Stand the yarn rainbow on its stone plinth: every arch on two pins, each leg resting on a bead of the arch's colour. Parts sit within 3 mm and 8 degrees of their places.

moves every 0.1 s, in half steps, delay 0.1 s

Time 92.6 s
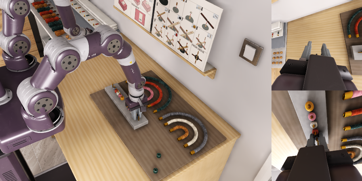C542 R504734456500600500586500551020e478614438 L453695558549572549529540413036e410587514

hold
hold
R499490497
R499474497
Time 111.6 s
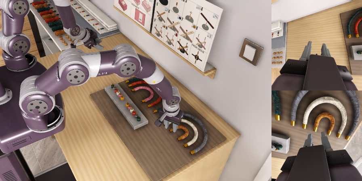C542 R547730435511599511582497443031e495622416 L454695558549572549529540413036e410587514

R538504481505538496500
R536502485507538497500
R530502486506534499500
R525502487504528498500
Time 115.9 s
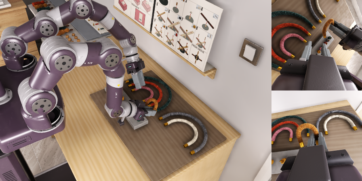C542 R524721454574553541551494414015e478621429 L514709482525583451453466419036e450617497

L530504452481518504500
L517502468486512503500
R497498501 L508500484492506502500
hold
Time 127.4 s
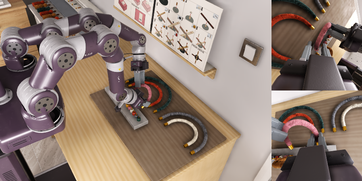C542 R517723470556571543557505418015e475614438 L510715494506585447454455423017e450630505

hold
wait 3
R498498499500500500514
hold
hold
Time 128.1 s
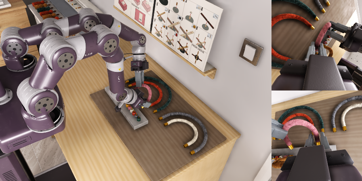C542 R518723470556571543557505418029e475614438 L510715494506585447454455423016e450630505

hold
R496496500
R490486494
R484476481497500501500
R492476453488500504500 L493496500503500495500
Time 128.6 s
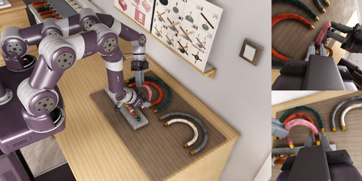C542 R516720469556571542557504418029e473611437 L510715494506585447454455423016e450630505

R509484425479502511500 L488496504506502487500
R533500410474506515500 L480492506511502479500
R555512405473510516500 L470490507515504472500
R568518410475510517500 L461484509516504467500
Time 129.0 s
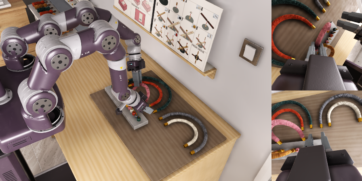C542 R522720451550582528554495416029e478605427 L506714495518587454447469421016e447617504

R574520416479510518500 L457480508516504467500
R578520424482510517500 L455476505517504468500
R583520427482508517500 L452472501518506467500
R586522431484504518500 L454470497517506466500
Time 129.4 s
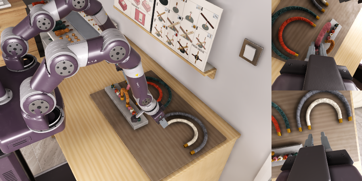C542 R540725434539591513550490414029e487610418 L496709497538585465440494420016e440601503

R587522436488502519500 L461472495517504466500
R586522441493498522500 L467478493517504466500
R583522450500496523500 L470484491516504470500
R562516468506496518500 L475500491513502480500
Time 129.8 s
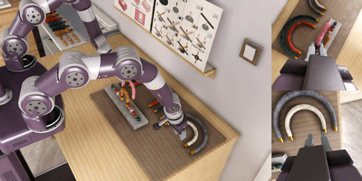C542 R558730422523597508552495415029e498624410 L488705495557578474439518423016e433594501

R539508482505496510500 L478514491507502488500e507512500
R520502494502498504500 L479518492e513518501
L483518494501500498500e511518502
R498498499500500500500 L488512497e507514500
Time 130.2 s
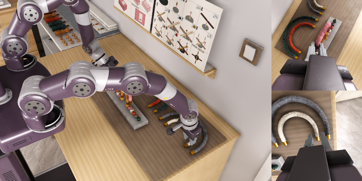C542 R564732420518598511554500416029e500631407 L484709493560576476440524424016e434597501

R498496499 Le504506500
L498498499
hold
hold
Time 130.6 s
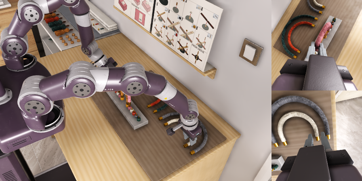C542 R564732420517598511554500416029e500631407 L484709492560576476440524424016e435597501

hold
R496496502
L496498502
hold
hold
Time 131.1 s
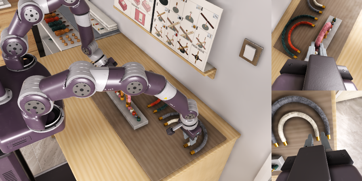C542 R564732420517598511554500416029e500631407 L484709493560576476440524424016e435597501

hold
R496512500 L500502500499500497500
R496528500 L500508500
R497536501 L500510500
R497532501 L500510500
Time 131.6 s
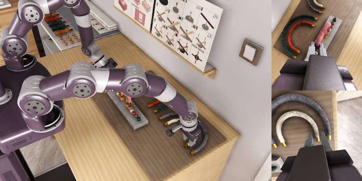C542 R564736420517598511554500416029e501636407 L484711493561576476440524424016e436599502

R497518501 L498510499
L497510501
L497512501
L497512501
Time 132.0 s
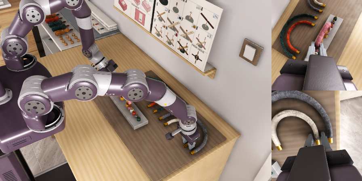C542 R564740420518598511554500416029e501638408 L484713493561575476440524424016e437602502

hold
hold
R497496501500500500471 L497502501500500500514
hold
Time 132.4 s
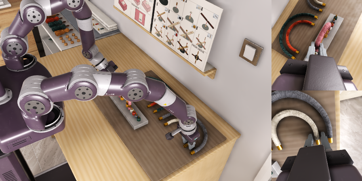C542 R564740420517598511554500416029e501638408 L484714493561575476440524424016e437603502

R497498501
hold
R497496498 L496496500
R496480500 L489488503
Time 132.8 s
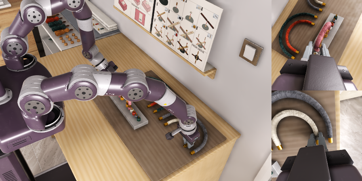C542 R564740420517598511554500416015e501638407 L484715493561575476440524424030e437603502

R496462502499500497500 L484476507499500502506
R485448512496502488500 L486464510495502508500
R472440522495502478500 L496458510488502516500
R458448533497502470500 L516464508483502523500
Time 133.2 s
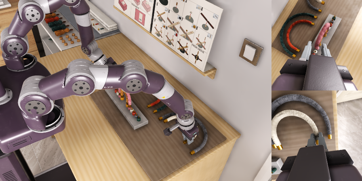C542 R561730422527596509553493415015e498624410 L483708494556578472438517423036e433596504

R447460540502502466500 L535472505480502528500
R437470548509500463500e464444532 L549480500481502531500e507498504
R433474555515498465500 L557486496481502531500e526528500
R428478559518496467500 L561494493481502531500
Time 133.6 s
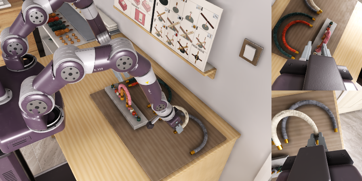C542 R548723432551585514549484414015e489611417 L494703495539583460436493423036e436597504

R427482556520494468500 L562500491481502531500
R429488553522494469500 L561504489481500531500
R435492547524494470500 L558508487482500529500
R445494539525494471500 L550510484483500527500
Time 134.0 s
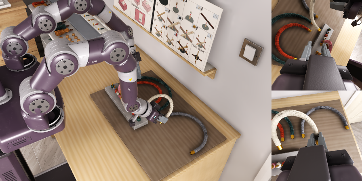C542 R533720444568567528549487414015e484613424 L508704493520583448440468427036e446612504

R454496532524496473500 L539512482484500525500
R466498521518498478500 L527510486487500518500
R478500512512498484500 L514506492491500511500
R489500507507498493500 L503502495
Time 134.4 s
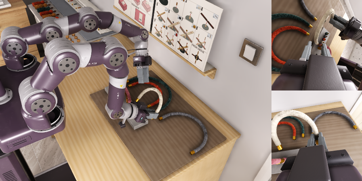C542 R526719449577551538549491413015e482621428 L515706490507580440445453431036e451631504

hold
hold
L498498499
hold
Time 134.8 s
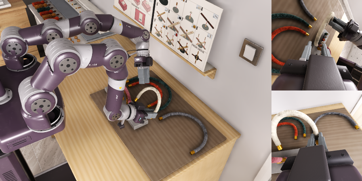C542 R525720449577550539549492413015e482622428 L515706490508579440445453431036e451632504

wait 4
R498498499
hold
hold
hold
L497506493
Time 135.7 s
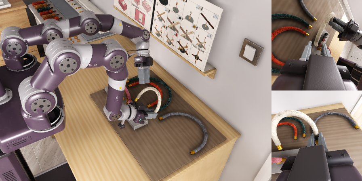C542 R525720449577550539549492413015e482622428 L515706490508579439445453431036e451632504

L497514489
L499522483499500497500
L500524481
L499522483
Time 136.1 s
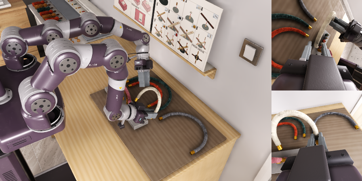C542 R525720449577550539549492413015e482622428 L515711487508579439445453431036e452634503

L500516486
hold
hold
hold
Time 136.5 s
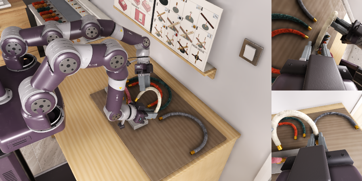C542 R525720449577550539549492413015e482622428 L516713485508579439445453431036e452636502

L497498501500500500464
hold
hold
L496498500
hold
